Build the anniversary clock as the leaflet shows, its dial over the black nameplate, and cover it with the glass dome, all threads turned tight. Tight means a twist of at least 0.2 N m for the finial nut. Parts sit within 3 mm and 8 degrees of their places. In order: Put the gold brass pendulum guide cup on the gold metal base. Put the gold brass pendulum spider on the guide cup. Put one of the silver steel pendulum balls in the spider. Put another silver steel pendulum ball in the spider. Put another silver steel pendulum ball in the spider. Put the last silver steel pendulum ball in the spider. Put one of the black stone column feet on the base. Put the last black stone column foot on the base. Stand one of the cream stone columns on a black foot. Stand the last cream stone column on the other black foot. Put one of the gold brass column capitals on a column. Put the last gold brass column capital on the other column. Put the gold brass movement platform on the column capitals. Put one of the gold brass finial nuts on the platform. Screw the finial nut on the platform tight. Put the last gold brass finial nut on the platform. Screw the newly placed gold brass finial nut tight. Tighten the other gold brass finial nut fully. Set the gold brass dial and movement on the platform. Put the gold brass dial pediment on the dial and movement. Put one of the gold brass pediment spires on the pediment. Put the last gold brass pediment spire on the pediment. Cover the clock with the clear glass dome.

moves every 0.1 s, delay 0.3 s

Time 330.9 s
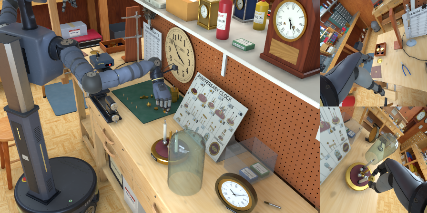C533 R507729590501600499538499407008t515531624i515562626m507545563r490543556l478542550e426683574 L355668797500600500452500412096t515512623i521394624m504394625r487393622l472396602e270656778

R500513499
R499508500
hold
hold
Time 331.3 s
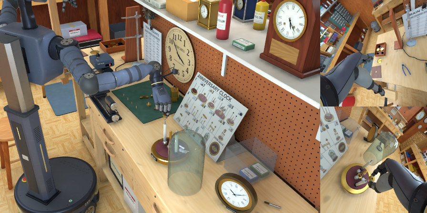C533 R507732586501600498537498407008t515531624i515562626m507545563r490543556l478542550e424684573 L355668798500600500452500412096t515512623i521394624m504394625r487393622l472396602e270655778

hold
R500500500
R500502500
R500504499t502515495
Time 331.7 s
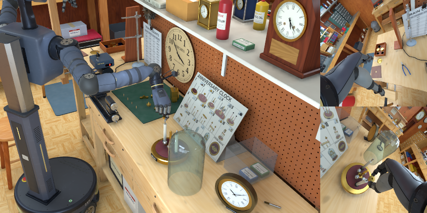C533 R506734586501600498537498407008t515531624i515562626m507545563r490543556l478542550e424685573 L355668798500600500452500412096t515512623i521394624m504394625r487393622l472396602e270656778

R500503499
R500502500
R500502500
R500503500
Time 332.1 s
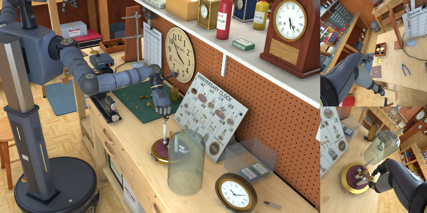C533 R507735585501600498537498407008t515531624i515562626m507545563r490543556l478542550e424685573 L355668798500600500452500412096t515512623i521394624m504394625r487393622l472396602e270656778

R500503500
R500502500
R500501500
hold
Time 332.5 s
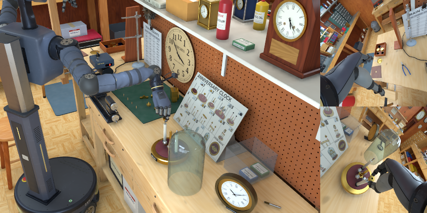C533 R507736585501600498537498407008t516531624i515562626m507545563r490543556l478542550e424685573 L355668798500600500452500412096t515512623i521394624m504394625r487393622l472396602e270656778

hold
R500503500
R500506500
R500508500t500514496
R500508500
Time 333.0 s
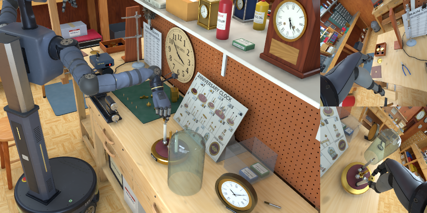C533 R507737585501600498537498407008t516531624i515562626m507545563r490543556l478542550e424685573 L355668798500600500452500412096t515512623i521394624m504394625r487393622l472396602e270656778

R500508500
R500507500
hold
hold
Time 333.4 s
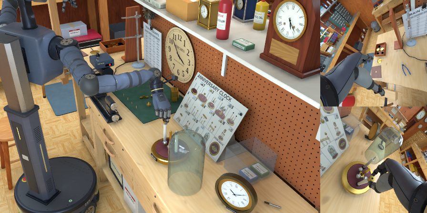C533 R507740585501600498537498407008t516531624i515562626m507545563r490543556l478542550e424685573 L355668798500600500452500412096t515512623i521394624m504394625r487393622l472396602e270656778

hold
Rt501510497i502489497
Rt500504499i500496499
Rt500499500i500501500
Rt500498500i500502500
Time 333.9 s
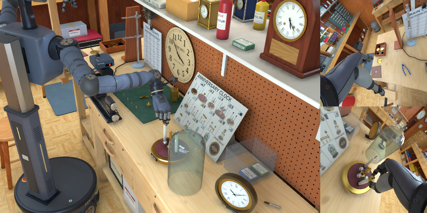C533 R507742585501600498537498407009t515530624i515563626m507545563r490543556l478542550e424686574 L355668798500600500452500412096t515512623i521394624m504394625r487393622l472396602e270656778

Rt500497500i500503500
Rt500496500i500504500
Rt500494500i500506500m500498504r500498504l500498504
R500500500t500497500m500499504r500499504l500499503
Rt500498500i500502499m500499508r500498507l501498506
Rm500499507l500499502
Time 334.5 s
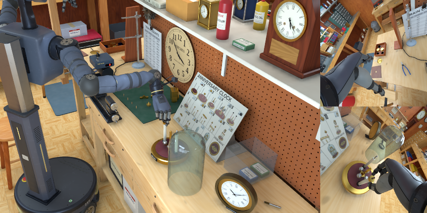C533 R507742585501600498537498407014t515527624i515567626m507545563r490543556l478542551e424686574 L355668798500600500452500412096t515512623i521394624m504394625r487393622l472396602e270656778

Rm500500506r500500504l501498503
Rm500500502r500500502l501499503
Rm500500502r500500502
hold
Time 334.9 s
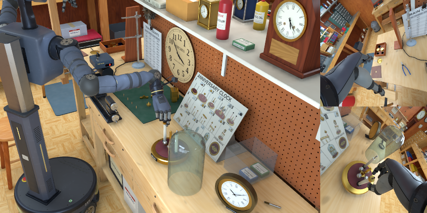C533 R507742585501600498537498407018t515524624i515570625m507543572r490541563l478539556e424686574 L355668798500600500452500412096t515512623i521394624m504394625r487393622l472396602e270656778

R500499500r500500502l500500501
R500492500
R500485500
R499482500
R499481501t500498500i500502500
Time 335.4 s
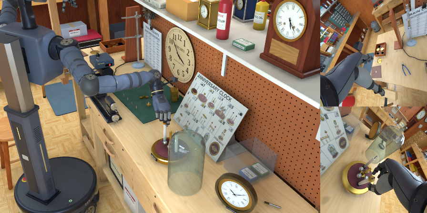C533 R507742585501600498537498407018t515524624i515570625m507543574r490541565l479539559e424686574 L355668798500600500452500412096t515512623i521394624m504394625r487393622l472396602e270656778

R499479505
R499478510500499500500e504499502
R499486513
R498498516
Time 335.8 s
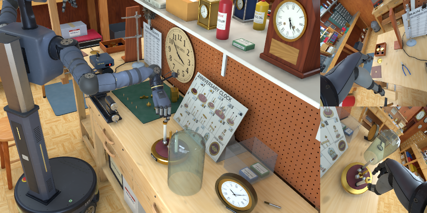C533 R506734585501600498537498407018t515523624i515570625m507543574r490541566l479539559e424684573 L355668798500600500452500412096t515512623i521394624m504394625r487393622l472396602e270656778

R496507524500499500500
R495512533
R494516542501498500500
R494518548
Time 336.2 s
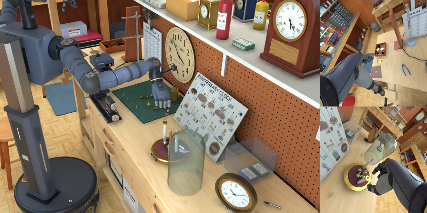C533 R506729591501600498538498408021t515522624i515572625m507543574r490541566l479539559e426684574 L355668798500600500452500412096t515512623i521394624m504394625r487393622l472396602e270656778

R493518550500498501500
R493519549500498501500e525503519
R493519549501498500500
R493519549501498500500
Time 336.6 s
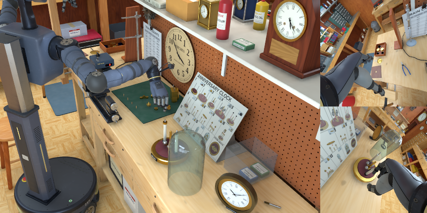C533 R503735609501600499540499408021t515522624i515572625m507543574r490541566l479539559e432684578 L355668798500600500452500412096t515512623i521394624m504394625r487393622l472396602e270656778

R493520548501498501500
R493520548501498501500
R494520548500498500500
R494521548500498500500
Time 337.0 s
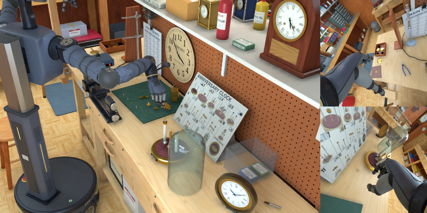C533 R500745633501600499543499410021t515522624i515572625m507543574r490541566l479539559e448683591 L355668798500600500452500412096t515512623i521394624m504394625r487393622l472396602e270655778

R493521547501498501500
R493519543501498501500
R495514533
R497510522
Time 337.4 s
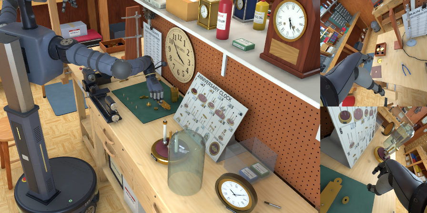C533 R497753652501600499546499411021t515522624i515572625m507543574r490541566l479539559e458680604 L355668798500600500452500412096t515512623i521394624m504394625r487393622l472396602e270655778

R498511512501499500500
R499514506
R500515503
R500514501
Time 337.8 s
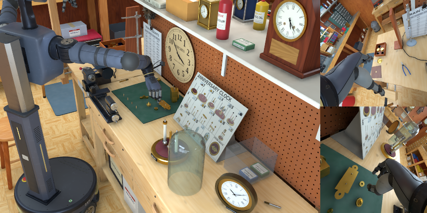C533 R495760667500600499547499412021t515522624i515572625m507543574r490541566l479539559e465678620 L355668798500600500452500412096t515512623i521394624m504394625r487393622l472396602e270655778

R500508500
hold
hold
hold
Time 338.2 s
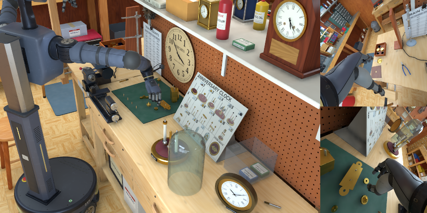C533 R495767669500600500548500412021t515522624i515572625m507543574r490541566l479539559e466679624 L355668798500600500452500412096t515512623i521394624m504394625r487393622l472396602e270655778

hold
R500506500
R500512500
R500515500
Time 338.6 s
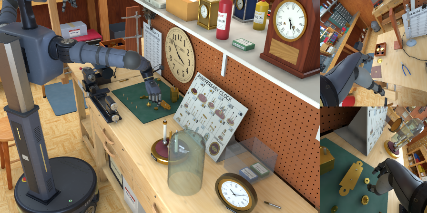C533 R495767669500600500548500412021t515522624i515572625m507543574r490541566l479539559e466679624 L355668798500600500452500412096t515512623i521394624m504394625r487393622l472396602e270655778

R499515500
R500514500
R500512500
hold
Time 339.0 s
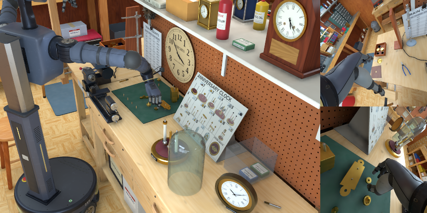C533 R495772669500600500548500412021t515522624i515572625m507543574r490541566l479539559e467681627 L355668798500600500452500412096t515512623i521394624m504394625r487393622l472396602e270655778

R500502500
hold
R500500499t501505500i500497500
hold
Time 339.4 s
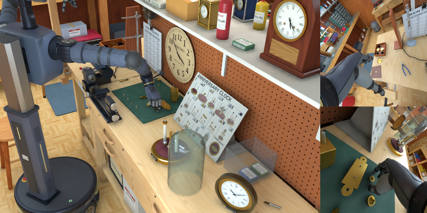C533 R495776669500600500548500412021t515522624i515572625m507543574r490541566l479539559e467681629 L355668798500600500452500412096t515512623i521394624m504394625r487393622l472396602e270655778

Rt500505500
Rt500504500i500497500
Rt500504500i500497500
Rt500504500i500497500
Rt500504500i500497500
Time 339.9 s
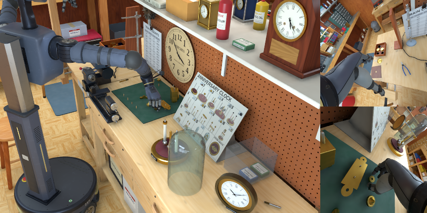C533 R495776669500600500548500412016t515526624i515570625m507543574r490541566l479539559e467681629 L355668798500600500452500412096t515512623i521394624m504394625r487393622l472396602e270656778

Rt500504500i500497500
Rt500504500i500497500
Rt500505500i500496500
R500501500t500503499i500499500
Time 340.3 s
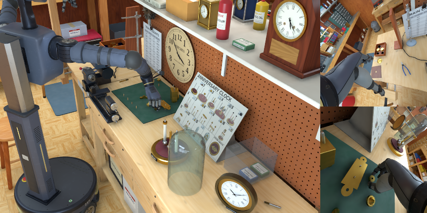C533 R495776669500600500548500412011t515529624i515567625m507543574r490541566l479539559e467681629 L355668798500600500452500412096t515512623i521394624m504394625r487393622l472396602e270655778

Rt501508497i501494498m500500499r500500498l500501499
Rt501513495i502488496m500500497r500500497l501500497
Rt501514496i502487496
R500499500t501512496m500500497r500500497l501501497
R500496501m500500497r500500497l501500497
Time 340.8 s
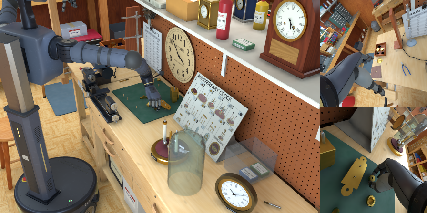C533 R495776669500600500548500412007t515532624i516565625m507543573r490541565l479539559e467681629 L355668798500600500452500412096t515512623i521394624m504394625r487393622l472396602e270655778

R500492501m500500497
R500488500m500500497r500500497l500500498
R500486500
R499485500m500500497r500500497l500501498
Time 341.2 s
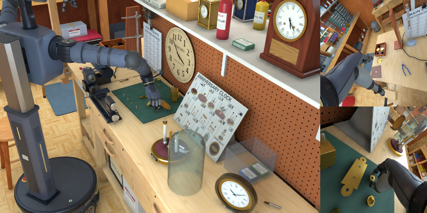C533 R495775669500600500548500412006t515533624i516565625m507543569r490541562l479539555e467681628 L355668798500600500452500412096t515512623i521394624m504394625r487393622l472396602e270656778

R500489500
Rm500500497r500501498
R500499500i501487496m500501498l500501499
hold
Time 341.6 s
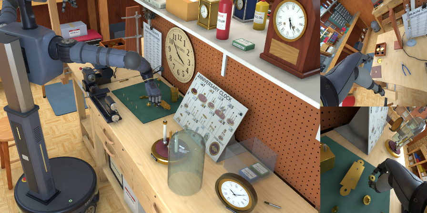C533 R495769669500600500548500412006t515533624i516565625m507543566r490541559l479540553e466680625 L355668798500600500452500412096t515512623i521394624m504394625r487393622l472396602e270655778

Rm500501499r499501498
R500497500
R500491500m500501499r499501499l500501499
R500486499
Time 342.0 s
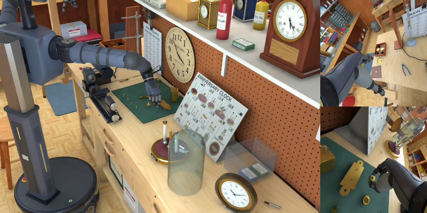C533 R495769669500600500548500412006t515533624i515564625m507544564r490541557l479541551e466680625 L355668798500600500452500412096t515512623i521394624m504394625r487393622l472396602e270655778

R500484497
R501486492
R503490487
R505491478
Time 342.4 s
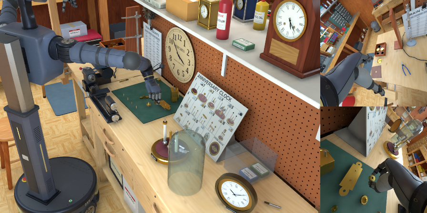C533 R495764668500600500548500412007t515533624i515564625m507545563r490542556l478542551e465679622 L355668798500600500452500412096t515512623i521394624m504394625r487393622l472396602e270655778

R508488466499499500500
R510485458
R510483454e476504458
R511482452e473507459
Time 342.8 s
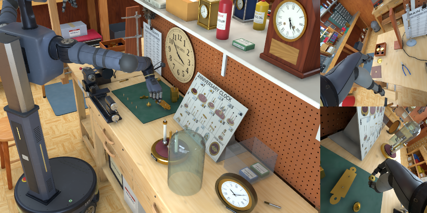C533 R498759658500600500548500412007t515533624i515564625m507545563r490542556l478542551e461679611 L355668798500600500452500412096t515512623i521394624m504394625r487393622l472396602e270656778

R511483452500499499500
R511483453
R511483453499499500500
R511484452
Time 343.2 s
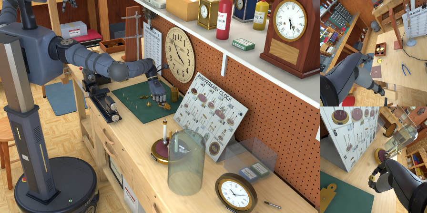C533 R502752640500600500549500413007t515533624i515564625m507545563r490542556l478542551e453681597 L355668798500600500452500412096t515512623i521394624m504394625r487393622l472396602e270656778

R511484452
R511484452499499499500e476502481
R511484452e478503484
R511484452
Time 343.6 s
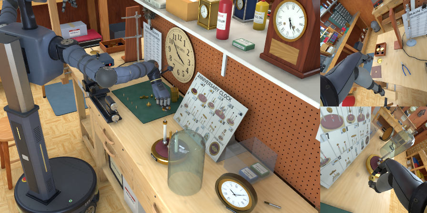C533 R507744616500600499550499413007t515533624i515564625m507545563r490542556l478542551e438681582 L355668798500600500452500412096t515512623i521394624m504394625r487393622l472396602e270656778

R511485452500499499500
R511485452
R511485452
R511485453499499500500
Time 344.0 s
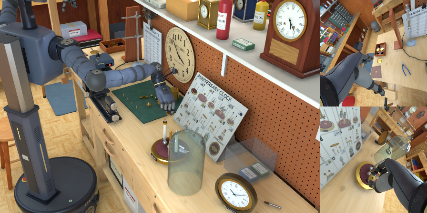C533 R512738598500600499551499414007t515533624i515564625m507545563r490542556l478542551e431682577 L355668798500600500452500412096t515512623i521394624m504394625r487393622l472396602e270656778

R511486455
R509489462
R506492473
R504498484
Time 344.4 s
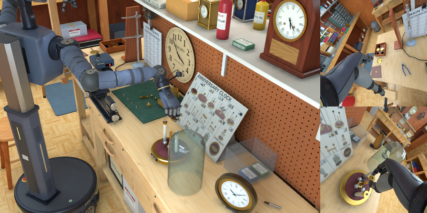C533 R517731576500600499553499415007t515533624i515564625m507545563r490542556l478542551e426680574 L355668798500600500452500412096t515512623i521394624m504394625r487393622l472396602e270656778

R502506491t500511497e499506500
R501512496
R501513498500500499500
R500510500
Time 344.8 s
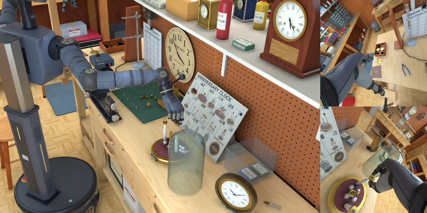C533 R519729566500600499553499415007t515533624i515564625m507545563r490542556l478542551e425679574 L355668798500600500452500412096t515512623i521394624m504394625r487393622l472396602e270656778

R499505500
hold
hold
Rt502512497
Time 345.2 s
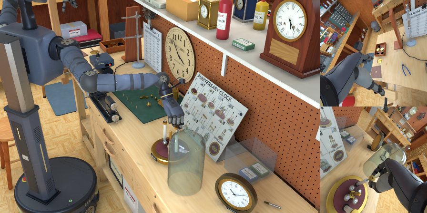C533 R520734565501600499553498415007t514532624i515564625m507545563r490542556l478542551e425682574 L355668798500600500452500412096t515512623i521394624m504394625r487393622l472396602e270656778

R501502500
R501503499
R500503499
R500503500
R500503500
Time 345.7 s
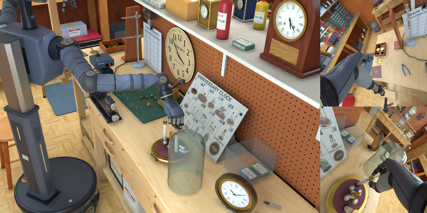C533 R520735565501600499553498415007t514532624i515564625m507545563r490542556l478542551e425682574 L355668798500600500452500412096t515512623i521394624m504394625r487393622l472396602e270656778

R500502500
R500502500
R500503500
hold
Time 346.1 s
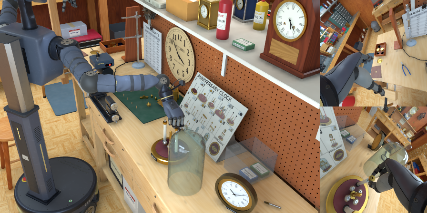C533 R520736565501600499553498415007t514532624i515564625m507545563r490542556l478542551e426682574 L355668798500600500452500412096t515512623i521394624m504394625r487393622l472396602e270656778

hold
hold
R499502500
R499506500
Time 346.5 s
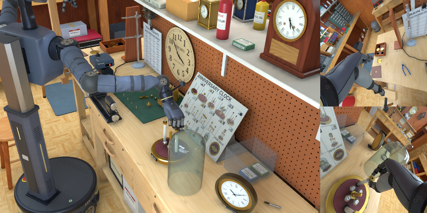C533 R520737564501600499553498415007t514532624i515564625m507545563r490542556l478542551e426683574 L355668798500600500452500412096t515512623i521394624m504394625r487393622l472396602e270656778

R500508500
R500508500
R500508500t503512496
R500506500
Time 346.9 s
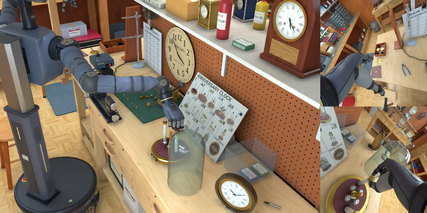C533 R520739565501600499553498415007t514532624i515564625m507545563r490542556l478542551e426683574 L355668798500600500452500412096t515512623i521394624m504394625r487393622l472396602e270656778

R500503500
R500501500
hold
hold
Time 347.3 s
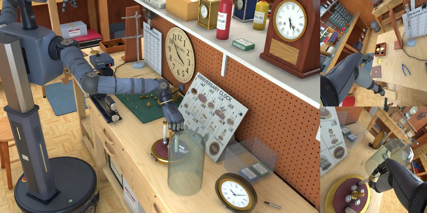C533 R520742564501600499553498415007t515532624i515564625m507545563r490542556l478542551e426684574 L355668798500600500452500412096t515512623i521394624m504394625r487393622l472396602e270656778

Rt501506498i501494498
Rt500500501i500499500
Rt500499500i500502500
Rt500498500i500503500
Rt500497499i500504500
Rt500497500
Rt500495500i500501500m500499503r500499502l500499501
Rm500499506r501497503l501498505
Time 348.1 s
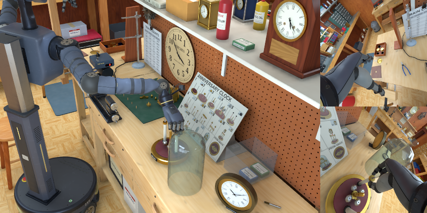C533 R520742564501600499553498415011t515530624i515567625m507545563r490542556l478542551e426684574 L355668798500600500452500412096t515512623i521394624m504394625r487393622l472396602e270656778

Rt500497500i500501500r500498506l500499504
Rt500498500m499500506r500499504l501498504
Rm499500502r500500503l500499504
Rm500500502r500500502l501499504
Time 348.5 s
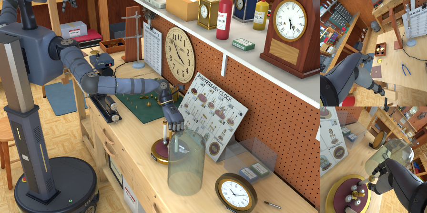C533 R520742564501600499553498415016t515525624i515568625m507544567r490540559l479540553e426684574 L355668798500600500452500412096t515512623i521394624m504394625r487393622l472396602e270656778

R500497500m500500502r500500502l500500503
R500492500r500500502
R499487500m500500502r500500502l500500501
R499483500m500500502r500500502
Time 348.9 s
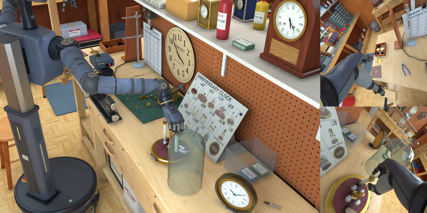C533 R520742564501600499553498415018t515524624i515570625m506544571r490540563l479539558e426684574 L355668798500600500452500412096t515512623i521394624m504394625r487393622l472396602e270656778

R500482500m500500502
R500484500m500500502
R500489500
R500495500
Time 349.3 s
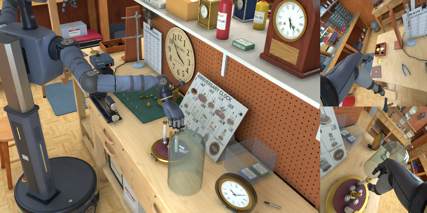C533 R520736564501600499553498415018t515524624i515570625m506544573r490540565l478539559e426682574 L355668798500600500452500412096t515512623i521394624m504394625r487393622l472396602e270656778

hold
hold
hold
Rt500496501i500505501m500500504
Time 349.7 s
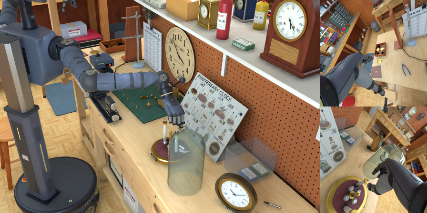C533 R520732565501600499553498415018t515524624i515570625m506544574r490540566l478539559e425681574 L355668798500600500452500412096t515512623i521394624m504394625r487393622l472396602e270656778

Rt500485502i502515502m499505522
Rt500474501i504527501m497528544
Rt501471499i507529499m498548546
Rt500477497i506518498m500556528
Rt500487497i505510498m503533508
Rm502520500
